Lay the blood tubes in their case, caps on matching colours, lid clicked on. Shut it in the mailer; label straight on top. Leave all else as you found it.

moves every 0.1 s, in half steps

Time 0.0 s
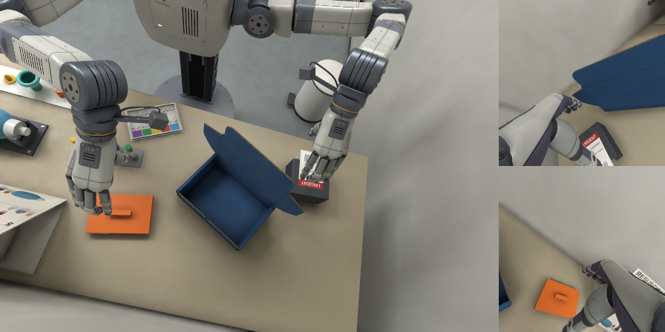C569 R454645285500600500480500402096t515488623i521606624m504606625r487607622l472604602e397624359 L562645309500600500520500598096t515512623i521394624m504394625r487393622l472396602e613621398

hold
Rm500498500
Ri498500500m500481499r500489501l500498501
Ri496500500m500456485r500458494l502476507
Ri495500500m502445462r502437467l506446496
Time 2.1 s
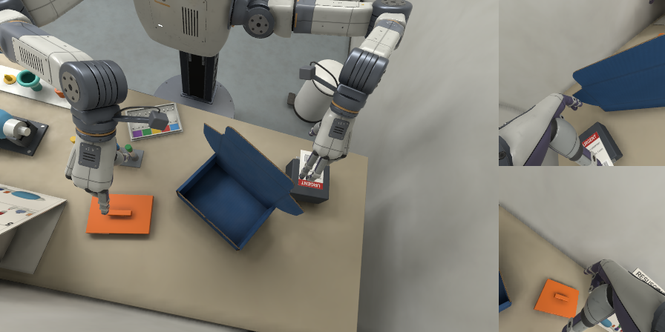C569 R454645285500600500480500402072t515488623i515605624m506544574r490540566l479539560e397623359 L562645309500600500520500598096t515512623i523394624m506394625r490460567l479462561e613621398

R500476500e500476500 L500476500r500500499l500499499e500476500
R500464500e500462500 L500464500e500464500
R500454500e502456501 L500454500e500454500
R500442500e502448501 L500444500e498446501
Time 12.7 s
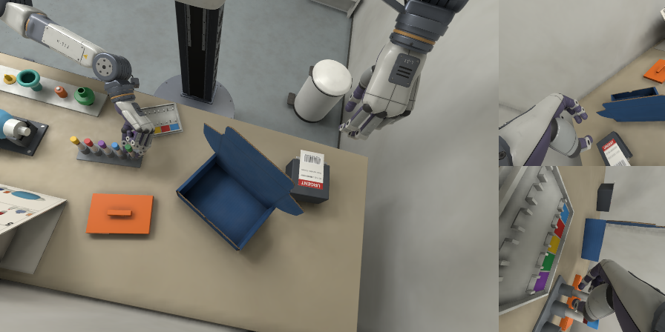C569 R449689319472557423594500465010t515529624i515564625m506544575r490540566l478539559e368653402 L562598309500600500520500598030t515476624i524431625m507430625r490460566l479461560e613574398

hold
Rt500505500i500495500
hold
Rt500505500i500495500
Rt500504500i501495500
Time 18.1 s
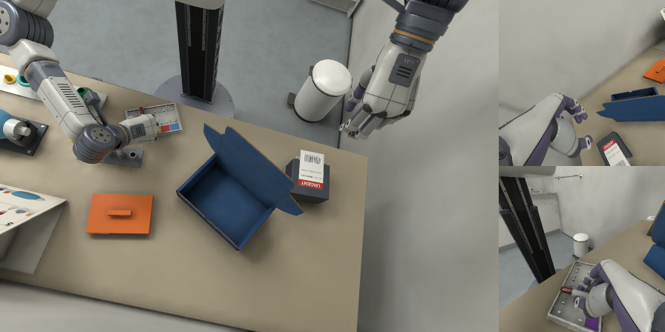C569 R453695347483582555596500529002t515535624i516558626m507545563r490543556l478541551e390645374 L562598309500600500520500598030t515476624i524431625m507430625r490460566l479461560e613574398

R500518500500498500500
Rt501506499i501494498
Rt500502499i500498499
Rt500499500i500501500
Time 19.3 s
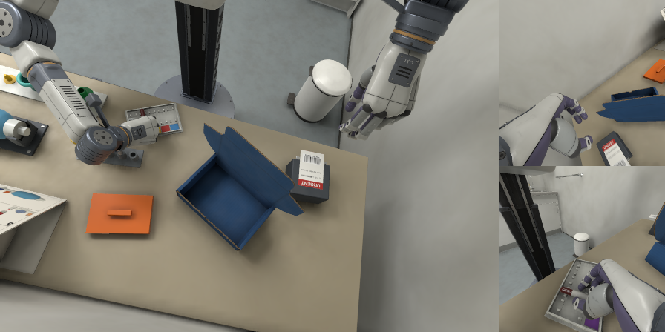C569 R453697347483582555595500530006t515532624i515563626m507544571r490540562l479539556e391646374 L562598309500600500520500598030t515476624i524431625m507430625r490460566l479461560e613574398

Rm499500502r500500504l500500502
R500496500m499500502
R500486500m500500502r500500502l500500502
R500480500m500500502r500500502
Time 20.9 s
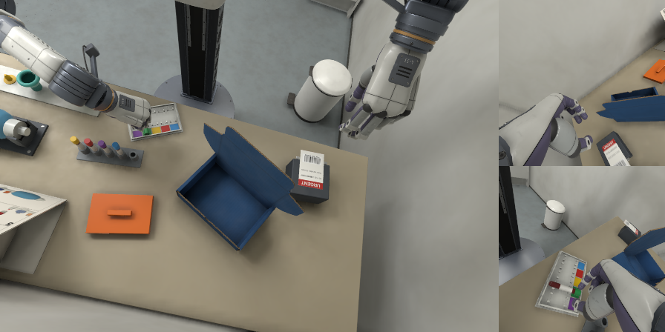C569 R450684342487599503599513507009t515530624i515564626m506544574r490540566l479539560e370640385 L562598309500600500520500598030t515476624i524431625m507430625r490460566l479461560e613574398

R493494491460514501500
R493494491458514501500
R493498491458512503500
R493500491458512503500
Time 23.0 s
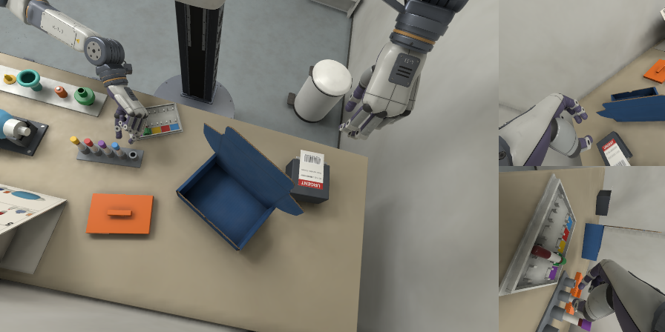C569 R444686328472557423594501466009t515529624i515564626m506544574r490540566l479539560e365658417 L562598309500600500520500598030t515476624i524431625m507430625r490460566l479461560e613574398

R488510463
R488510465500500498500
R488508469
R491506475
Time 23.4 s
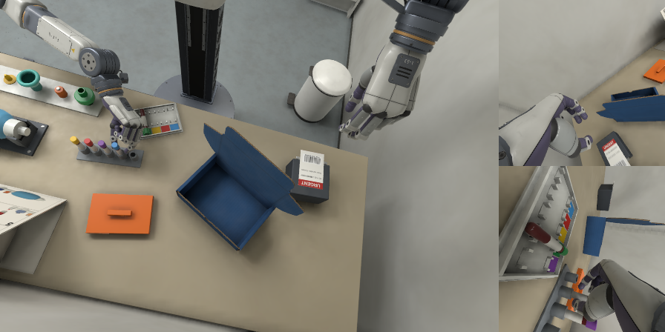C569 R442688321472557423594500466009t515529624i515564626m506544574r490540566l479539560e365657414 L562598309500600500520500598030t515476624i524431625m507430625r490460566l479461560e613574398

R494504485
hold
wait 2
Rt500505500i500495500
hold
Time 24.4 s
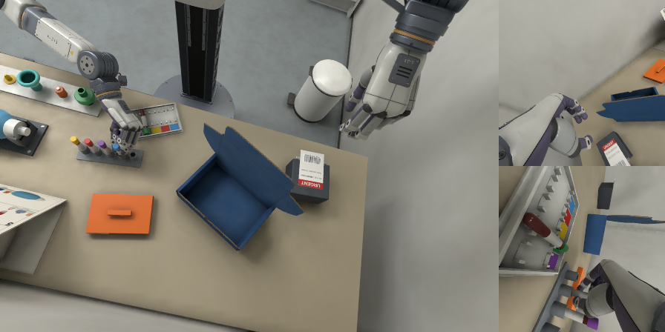C569 R441689320472557423594500466003t515534625i516559626m506544574r490540566l479539560e366657413 L562598309500600500520500598030t515476624i524431625m507430625r490460566l479461560e613574398

Rt501509497i501491496m500500497r500500497l500500497
Rl501500497
Rt501510497i502491497m500500497r500500497
Rm500500497r500500497l501501497
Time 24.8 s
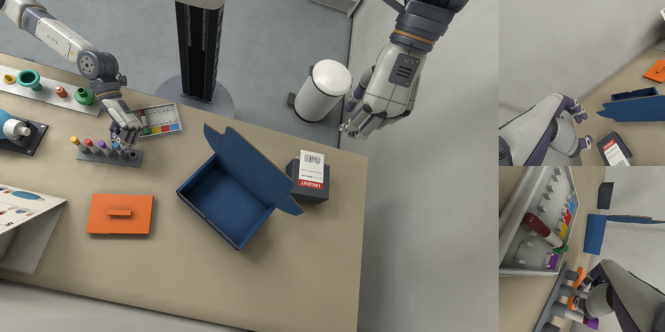C569 R441689320472557423594500466001t515534624i516558625m506544571r490540563l479539557e366657413 L562598309500600500520500598030t515476624i524431625m507430625r490460566l479461560e613574398

Rm500500497
Ri501491497m500500497r500500497l500500498
Rm500500497r500500497l500500498
R500496500
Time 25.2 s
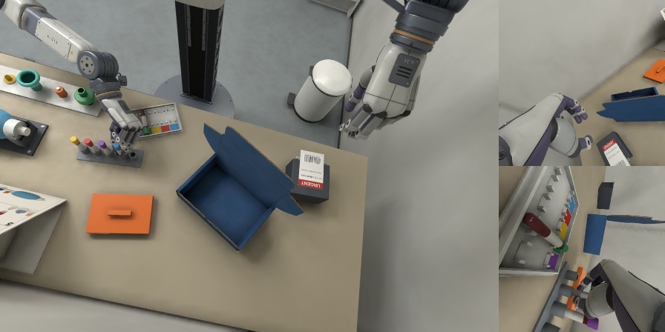C569 R441689320472557423594500466001t515535624i516558625m506544567r490540559l479540553e366657413 L562598309500600500520500598030t515476624i524431625m507430625r490460566l479461560e613574398

R500476500t501509498m500500497r500501498l500501498
R500456500
R500446500m500500497r500501498
R502454504e486478481
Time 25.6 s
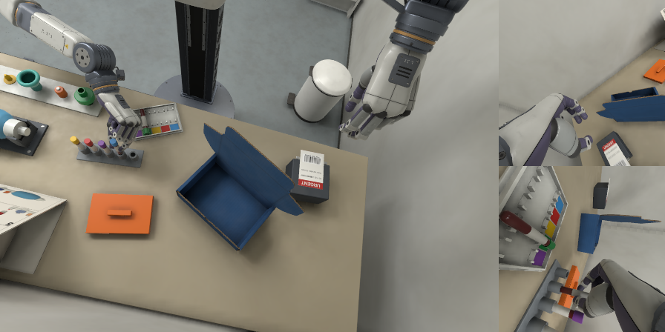C569 R441681320472557423594500466001t515535624i516558625m506544564r490541557l479540552e364654411 L562598309500600500520500598030t515476624i524431625m507430625r490460566l479461560e613574398

R510462521506496499500m500501498r499501499l500501499e486478483
R521472540512494499500
R529484547524490497500
R533496539532488496500r500502499
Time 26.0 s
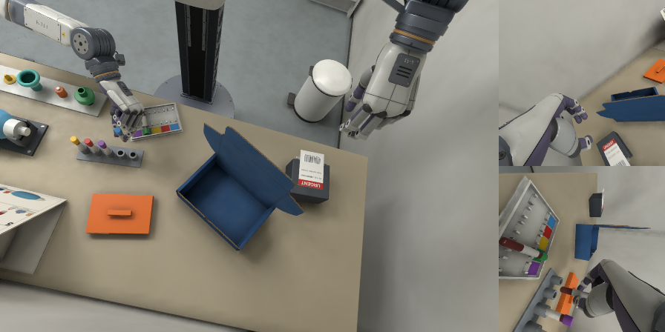C569 R445676327476565428596502470002t515535624i516558625m506545563r490542556l478541551e362651408 L562598309500600500520500598030t515476624i524431625m507430625r490460566l479461560e613574398

R532502531538486496500
R531506529540484495500
R531506527540484495500
R531506527538484496500
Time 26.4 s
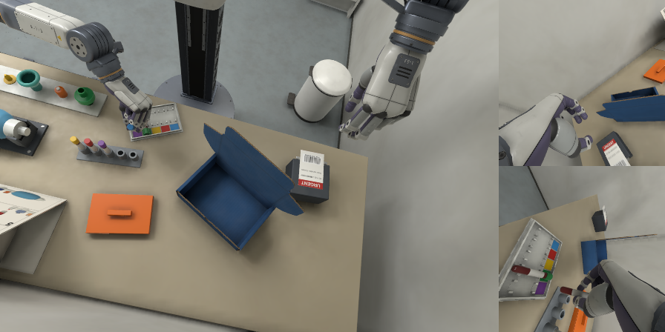C569 R452678333485582445598506482002t515535624i516558625m506545563r490543556l478541551e362645400 L562598309500600500520500598030t515476624i524431625m507430625r490460566l479461560e613574398

R531506529540486495500
R531506529540486495500
R533506526540486495500
R531506527538484496500
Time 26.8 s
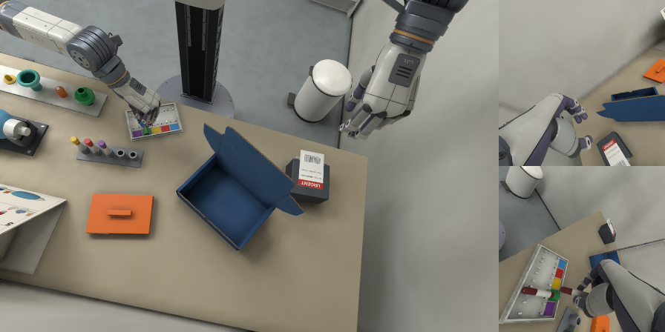C569 R458680340491594468600507493002t515535624i516558625m506545563r490543556l478541551e366643392 L562598309500600500520500598030t515476624i524431625m507430625r490460566l479461560e613574398

R531506525540484495500
R529508523540484494500
R529510521540486495500
R524512519538486496500
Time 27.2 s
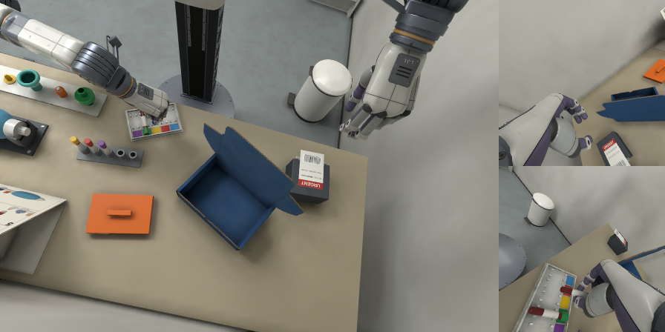C569 R464682346496600493600505505002t515535624i516558625m506545563r490543556l478541551e371642386 L562598309500600500520500598030t515476624i524431625m507430625r490460566l479461560e613574398

R524512517538486496500
R520514516540484494500
R519516512540484495500
R515518510538486496500
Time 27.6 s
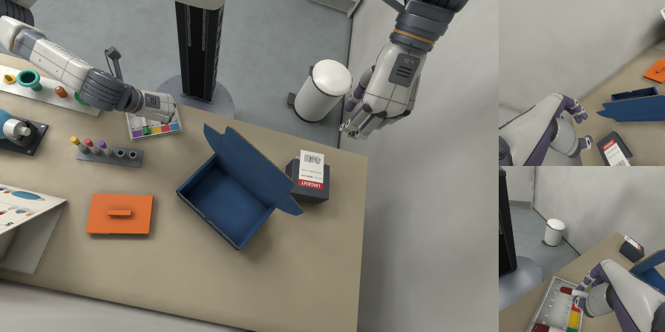C569 R468685349498598519599499516002t515535624i516558625m506545563r490543556l478541551e378644380 L562598309500600500520500598030t515476624i524431625m507430625r490460566l479461560e613574398

R515518508538486496500
R513520507538486496500
R515520506538484496500
R513520507538484496500
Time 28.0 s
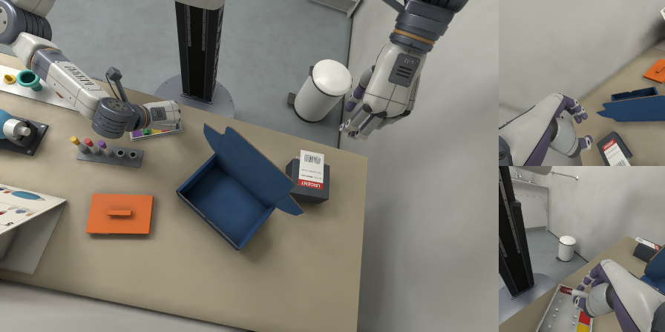C569 R471688352498590543596491525002t515535624i516558625m506545563r490543556l478541551e388647376 L562598309500600500520500598030t515476624i524431625m507430625r490460566l479461560e613574398

R513518507536486496500
R511518505532488496500
R507512505520492498500
hold
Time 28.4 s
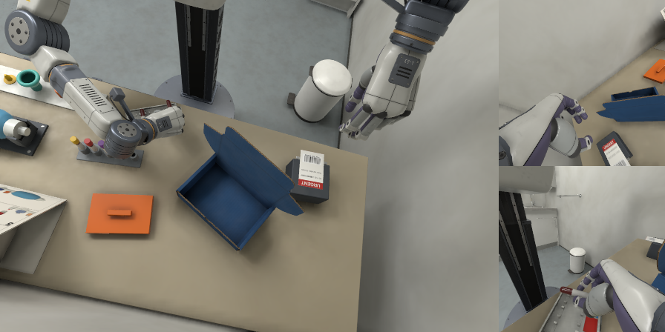C569 R472690354496581559594484529002t515535624i516558625m506545563r490543556l478541551e397649374 L562598309500600500520500598030t515476624i524431625m507430625r490460566l479461560e613574398

hold
hold
hold
hold
R500512498500502502500
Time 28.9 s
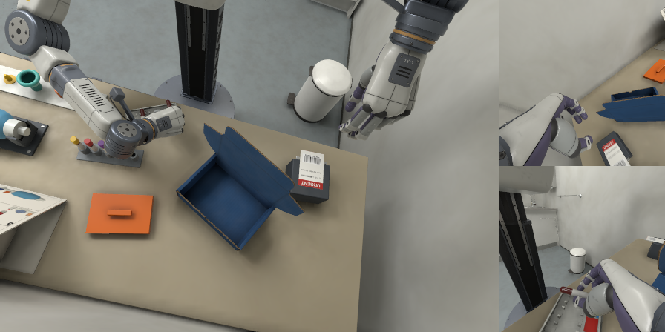C569 R472690354496581559594484530002t515535624i516558625m506545563r490543556l478541551e397649374 L562598309500600500520500598030t515476624i524431625m507430625r490460566l479461560e613574398

R498524498
R498532500500504502500
R500526498498504500500
R500516498
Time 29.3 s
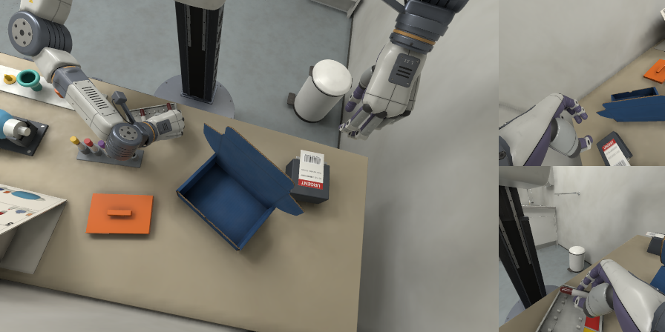C569 R472695353496581559595485527002t515535624i516558625m506545563r490543556l478541551e398651375 L562598309500600500520500598030t515476624i524431625m507430625r490460566l479461560e613574398

Rt501507498i501494498
Rt500502499i500498499
Rt500499500i500501500
Rt500497500i500503500
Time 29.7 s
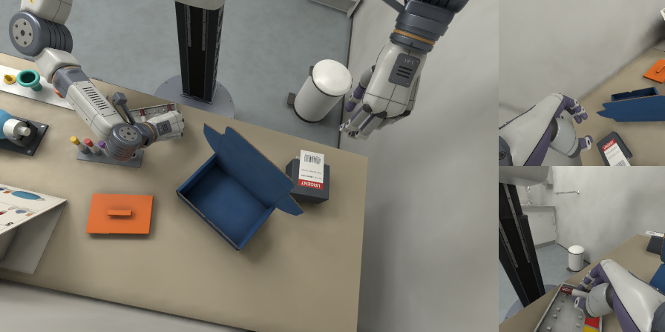C569 R472696353496581558595485527003t515534624i516559625m506545563r490543556l478541551e398651375 L562598309500600500520500598030t515476624i524431625m507430625r490460566l479461560e613574398

Rt500497500
hold
hold
hold
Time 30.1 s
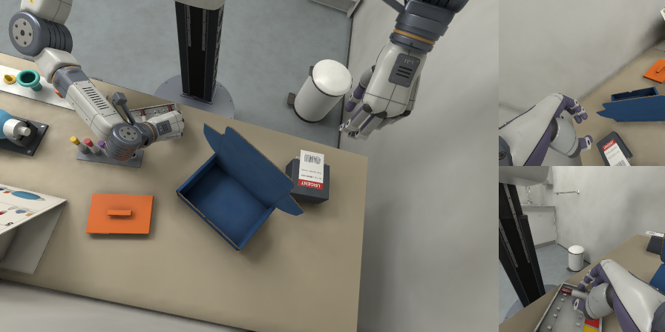C569 R472696353496581558595485527007t515531624i516561625m506545562r490543556l478541551e398651375 L562598309500600500520500598030t515476624i524431625m507430625r490460566l479461560e613574398

hold
R500492500m500500501r500499501l500500501
R500484500m500499505r500498504l500500503e491490495
R500478500i499501500m500499504r500499503l500499503
R498478500t500498500i499503500m500499507r500498506l501498505
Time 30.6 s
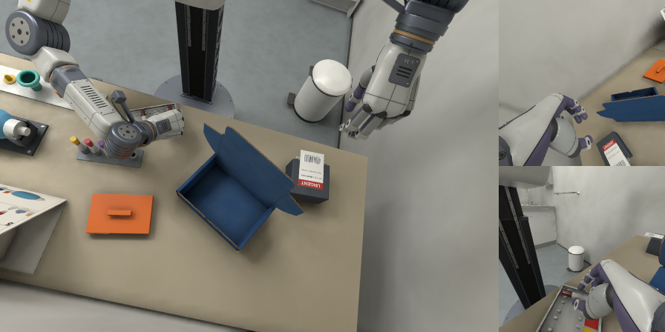C569 R472694353496581558595485527007t515531624i516562626m506544566r490542559l478541553e397650374 L562598309500600500520500598030t515476624i524431625m507430625r490460566l479461560e613574398

R496468498494504501500r500500504l500499503
R489460495486506502500m500501504r500500504l500500503
R481464492474510503500m500500502r500500502l500500502
R475476489466514506500m500500502r500500502
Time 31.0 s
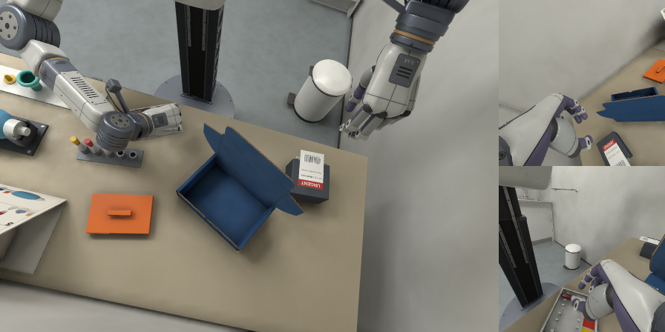C569 R470687352497586551596488525010t515529624i515565626m507544571r490541564l478540557e391647375 L562598309500600500520500598030t515476624i524431625m507430625r490460566l479461560e613574398

R472484487462516506500m500500502r500500502
R472486487464516504500m500500502r500500502l501500501
R473488489464516504500r500499501
R473488489462516504500
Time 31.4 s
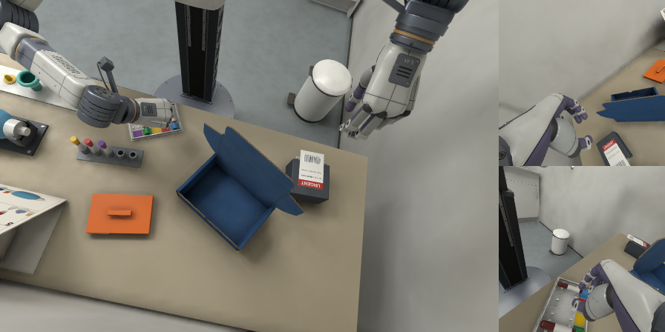C569 R465685349499596528599497516010t515529624i515565626m507544574r490541566l479540559e380644380 L562598309500600500520500598030t515476624i524431625m507430625r490460566l479461560e613574398

R475490489462516504500l500499501
R472490487462516504500
R472494487462516506500e455482531
R470494485462516506500
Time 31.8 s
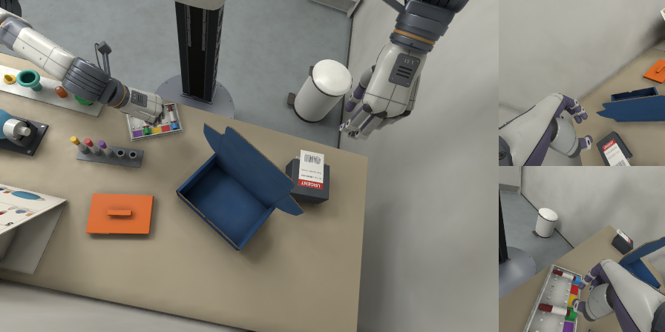C569 R460683345497600502600502505010t515529624i515565626m507543574r490540566l478539560e370642386 L562598309500600500520500598030t515476624i524431625m507430625r490460566l479461560e613574398

R470496485462516506500
R468498485462516504500
R466500484462516504500
R466502482462516504500
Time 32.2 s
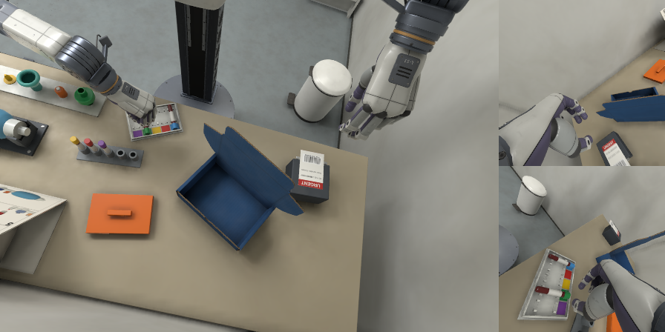C569 R453682341493597477600505493010t515529624i515565626m507543574r490540566l478539560e363640393 L562598309500600500520500598030t515476624i524431625m507430625r490460566l479461560e613574398

R466506482462516506500
R464508482462516506500
R464508480462516506500
R461510478462516504500
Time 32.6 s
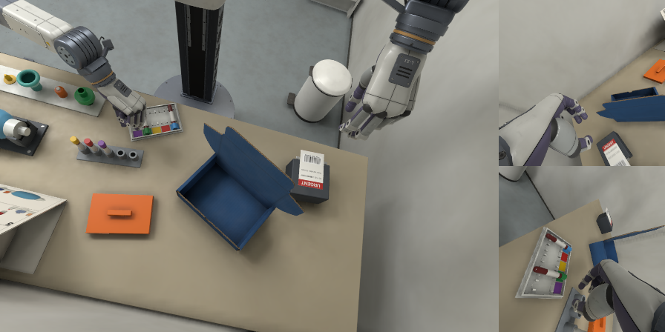C569 R446683336486588455598505481010t515529624i515565626m507543574r490540566l478539560e359642402 L562598309500600500520500598030t515476624i524431625m507430625r490460566l479461560e613574398

R461512478462516506500
R461514478462516506500
R465512478464514506500
R470510481468512504500
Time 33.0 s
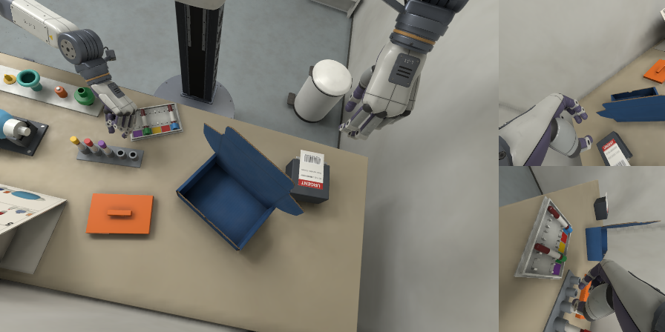C569 R439685331478574437595502470010t515529624i515565626m507543574r490540566l478539560e357647412 L562598309500600500520500598030t515476624i524431625m507430625r490460566l479461560e613574398

R481506488480508502500
hold
R498500498
hold
hold
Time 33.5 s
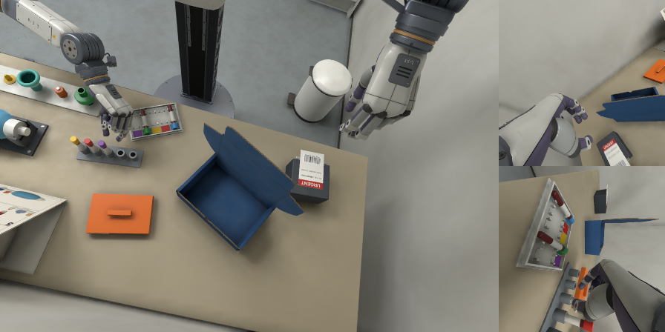C569 R436685329475568431594500466010t515529624i515565626m507543574r490540566l478539560e357649416 L562598309500600500520500598030t515476624i524431625m507430625r490460566l479461560e613574398

R494504487
R489508473
R486512465
R486512465
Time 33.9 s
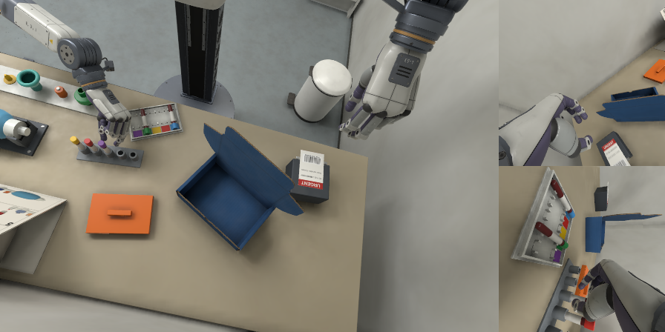C569 R434687325475568431594500466010t515529624i515565626m507543574r490540566l478539560e358648415 L562598309500600500520500598030t515476624i524431625m507430625r490460566l479461560e613574398

R488510469
R489508475
R494506487
R497502494
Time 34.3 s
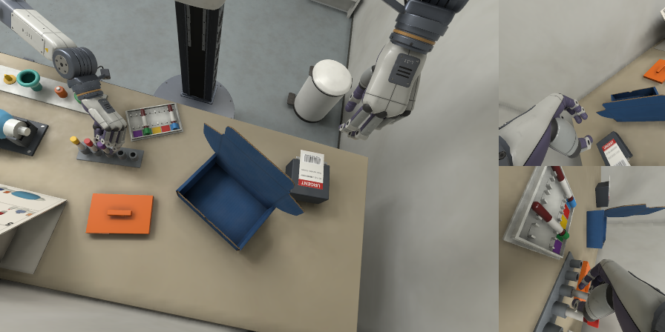C569 R432689320475568431594500466010t515529624i515565626m507543574r490540566l478539560e358648412 L562598309500600500520500598030t515476624i524431625m507430625r490460566l479461560e613574398

hold
Rt500505500i501494500
hold
Rt500505500i501494500
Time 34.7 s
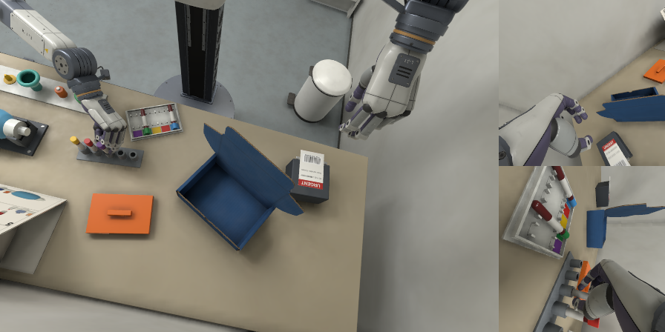C569 R432689320475568431594500466005t515533624i516561626m507544574r490540566l478539560e358648412 L562598309500600500520500598030t515476624i524431625m507430625r490460566l479461560e613574398

Rt500505500i500494500
Rt500501499i500498499
Rt501505498i501494497m500500499r500500499l500500499
Rt501508497i502491496m500500497r500500497l501500497
